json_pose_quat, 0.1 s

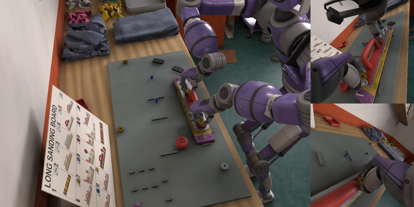R 429 -51 68, 0 0 -100, 54 -84 0, 17, tips 14 30 124, 24 61 126, 6 62 126, -10 42 56. L 429 133 68, 0 0 -100, -75 66 0, 17, tips 16 -31 124, 24 -63 125, 6 -63 125, -10 -42 56. Base. Camera 696 855 915, -9 -71 -70, -98 19 -7
{"right": {"position": [0.429, -0.051, 0.068], "rotation": [0.000, -0.959, -0.283, -0.002], "gripper": 0.017, "thumb": [0.014, 0.030, 0.124], "index": [0.024, 0.061, 0.126], "middle": [0.006, 0.062, 0.126], "ring": [-0.010, 0.042, 0.056]}, "left": {"position": [0.429, 0.133, 0.068], "rotation": [0.002, -0.411, 0.911, 0.001], "gripper": 0.017, "thumb": [0.016, -0.031, 0.124], "index": [0.024, -0.063, 0.125], "middle": [0.006, -0.063, 0.125], "ring": [-0.010, -0.042, 0.056]}, "base": [0.000, 0.000, 0.000]}

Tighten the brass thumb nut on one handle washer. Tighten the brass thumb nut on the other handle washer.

{"right": {"rotation": [0.000, -0.958, -0.286, -0.002], "gripper": 0.003, "thumb": [0.015, 0.033, 0.123], "index": [0.023, 0.060, 0.125], "middle": [0.006, 0.061, 0.125], "ring": [-0.010, 0.043, 0.056]}, "left": {"rotation": [0.001, -0.414, 0.910, 0.001], "gripper": 0.003, "thumb": [0.016, -0.034, 0.123], "index": [0.024, -0.061, 0.125], "middle": [0.006, -0.061, 0.125]}}
